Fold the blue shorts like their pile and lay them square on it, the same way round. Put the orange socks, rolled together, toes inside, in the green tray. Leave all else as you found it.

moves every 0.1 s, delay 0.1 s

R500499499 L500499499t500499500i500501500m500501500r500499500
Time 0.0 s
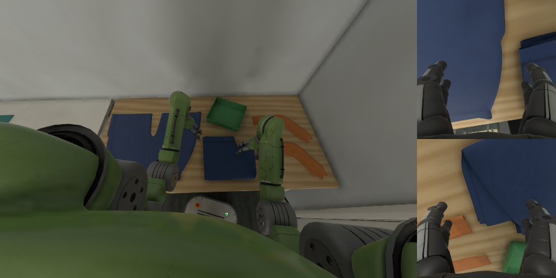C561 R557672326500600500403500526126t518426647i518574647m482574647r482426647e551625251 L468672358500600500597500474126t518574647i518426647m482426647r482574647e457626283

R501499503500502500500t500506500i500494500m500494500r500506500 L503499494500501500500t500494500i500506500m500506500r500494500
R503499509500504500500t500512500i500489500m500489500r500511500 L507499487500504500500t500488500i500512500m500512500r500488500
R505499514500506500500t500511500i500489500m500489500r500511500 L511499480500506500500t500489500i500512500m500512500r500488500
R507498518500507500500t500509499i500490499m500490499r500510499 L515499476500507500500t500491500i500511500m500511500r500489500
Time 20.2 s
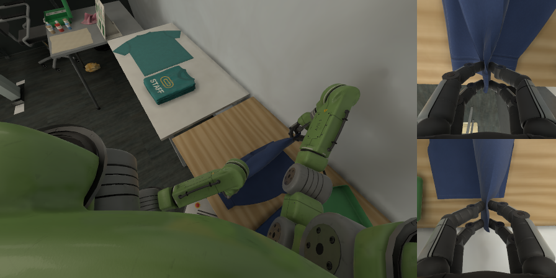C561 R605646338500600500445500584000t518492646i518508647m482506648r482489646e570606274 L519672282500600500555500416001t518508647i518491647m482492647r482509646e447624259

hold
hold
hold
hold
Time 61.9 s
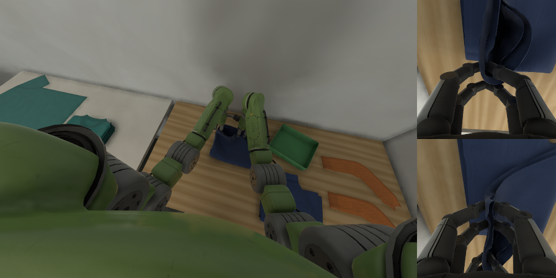C561 R547674361502600503475504403000t518494646i518510646m482514645r482497644e548619282 L514674369501600503475503403000t519506645i518490646m482494644r482503645e476618300

R505518518499500501500 L504517518499500500500
R505516517 L505516517
R504514515500500500500 L504514516500500500500
R504512514500500500500 L504512514
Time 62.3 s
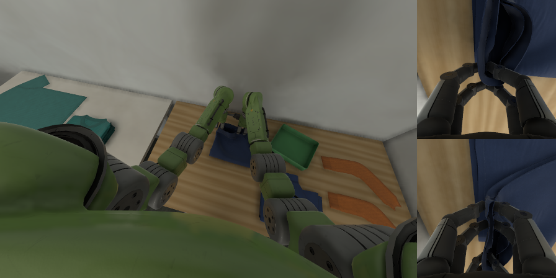C561 R549681369501600501475501403000t518494646i518510646m482514645r482497644e549617290 L516681377500600501475501403000t519506645i518490646m482494644r482503645e480615308

R503510512500500500500 L503510512500500500500
R503509510500500500500 L503509511
R502508509 L502507509
R501504505 L501503505
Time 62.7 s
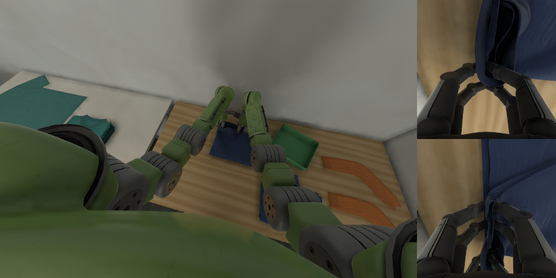C561 R550686374500600500475500403000t518494646i518510646m482514645r482497644e549613297 L518686382500600500475500403000t519506645i518490646m482494644r482503645e482612314

L500500501
hold
hold
hold
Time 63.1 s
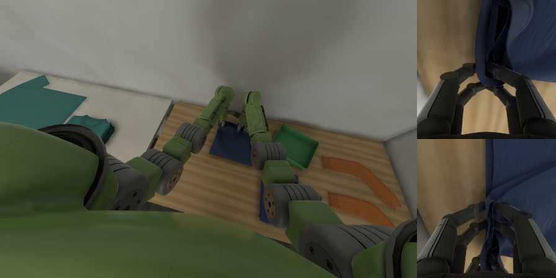C561 R550686374501600501475501403000t518494646i518510646m482514645r482497644e549613297 L518686383500600500475500403000t519506645i518490646m482494644r482503645e482612314

hold
hold
R500499498
hold
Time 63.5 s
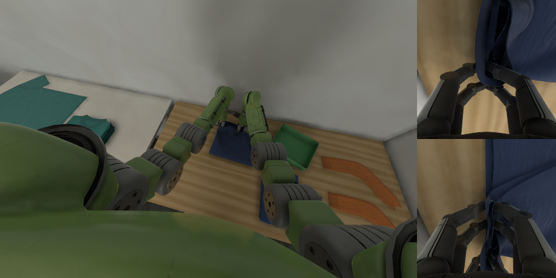C561 R550686374501600501475501403000t518494646i518510646m482514645r482497644e549613297 L518686383500600500475500403000t519506645i518490646m482494644r482503645e482612314

hold
hold
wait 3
R500500501 L500500500
R500500503 L500500501
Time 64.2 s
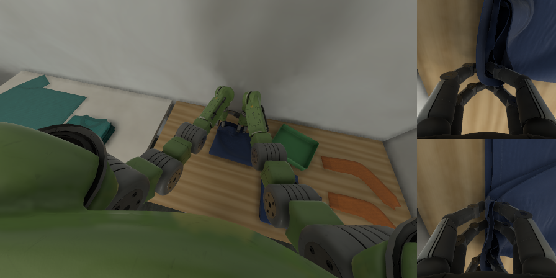C561 R550686374501600501475501403000t518494646i518510646m482514645r482497644e549613297 L518686383500600500475500403000t519506645i518490646m482494644r482503645e482612315

R501501505499500500500 L499500502
R501501506 L499500502
R501501507 L499501502499500500500
R501501506 L499501502
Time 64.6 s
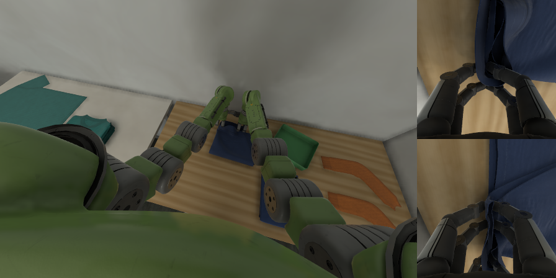C561 R551687377501600499475500403000t518494646i518510646m482514645r482497644e550609302 L518687384500600500475500403000t519506645i518490646m482494644r482503645e483610316

R500501505 L500500502
R500500504 L500500501
hold
hold
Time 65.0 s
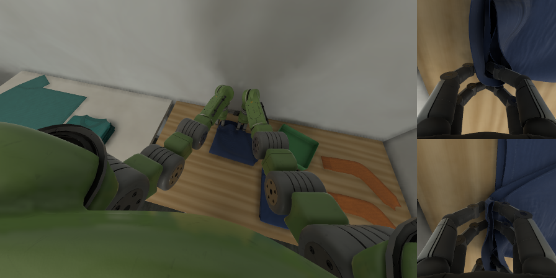C561 R551688380501600500475500403000t518494646i518510646m482514645r482497644e550605305 L518687385500600500475500403000t519506645i518490646m482494644r482503645e483609318

R500499498
R500499498500500501500
hold
hold
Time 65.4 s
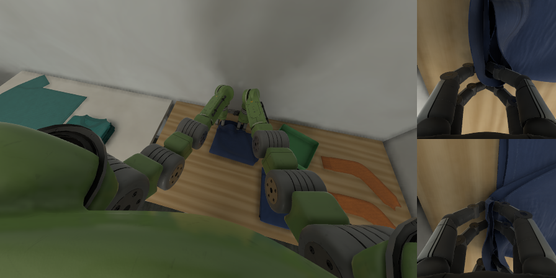C561 R551688380500600499475499403000t518494646i518510646m482514645r482497644e550605305 L518687385500600500475500403000t519506645i518490646m482494644r482503645e483609318

hold
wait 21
Rt500522486i500466478m500470483r500528480 Lt500479487i500534478m500528482r500471479
R500499499t500506495i500484491m500485493r500509493 Lt500495495i500516491m500510494r500490492
Rt500487500i500508499m500505501r500486501 L499499499t500514500i500492499m500488501r500514500
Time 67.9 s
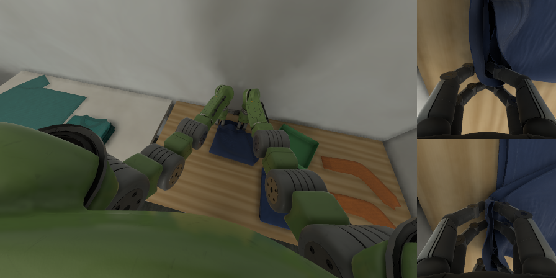C561 R551688380500600499475499403000t518493645i518509646m482513645r482497644e550605305 L518687385500600500475500403000t519507645i518490646m482494644r482504645e483609318

R500498499501500499500t500481501i500517500m500513502r500477502 L499499500t500520502i500483501m500480503r500523502
R500498500t500480502i500521502m500516503r500476503 Lt500520502i500479501
R500499499t500489501i500514502m500511502r500485502 L500499500t500511501i500487501
R500499499t500497500i500505500m500504500r500495500 L500499500501500500500t500503500i500496500
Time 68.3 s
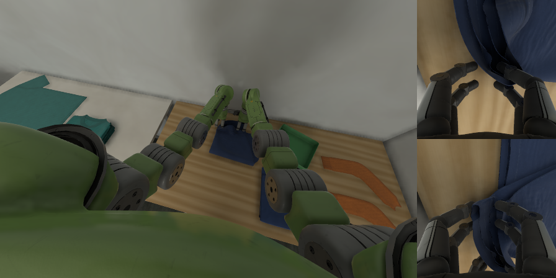C561 R551688380500600500475500403038t518473647i518526647m482526647r482473647e550605305 L518687386500600499475499403038t519527646i518473646m482475647r482525647e483609318

R501499499t500501500 L500499501m500498500
R501498501501500500500 L501498501
R501498501 L501498502t500499500
R500499500501500500500 L500499502
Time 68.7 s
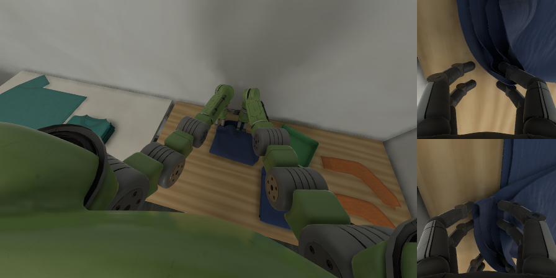C561 R552688381500600501475501403037t518473646i518527646m482526646r482473646e550604306 L518687387500600500475500403037t519527646i518473646m482474647r482526647e484608319

R500499501 L500499502
R501498502501500500500 L501499503
R501497502 L501499503
R501498501501500499500 L501498504501500500500
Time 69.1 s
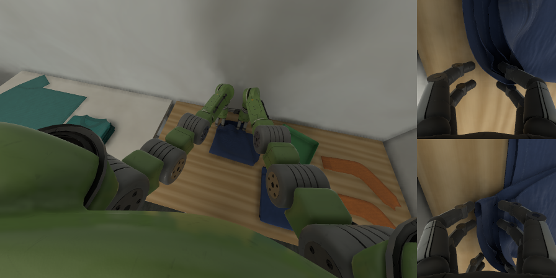C561 R552688383500600502475502403037t518474646i518527646m482527646r482473646e550601308 L519687389500600500475500403037t519526646i518473646m482474647r482526647e485605321

R501498502502500499500 L501498504
R501498503 L501498505502500500500
R501496503 L501496506502500499500
R501495502502501500500 L501497504502500499500
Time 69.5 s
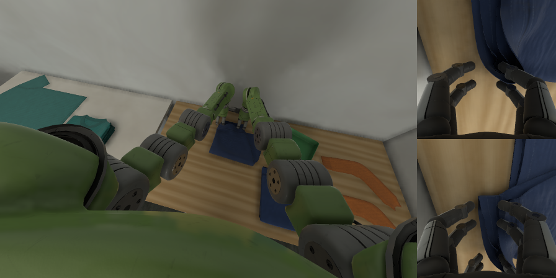C561 R552687386501600503475503403037t518474646i518527646m482527646r482473646e550597311 L519687392500600502475502403037t519526646i518473646m482474647r482526647e486603324

R501496501 L500496504
R501496500501500500500 L500495502502500500500
R501491501502499499500 L500492502503500499500
R501490499 L500492501
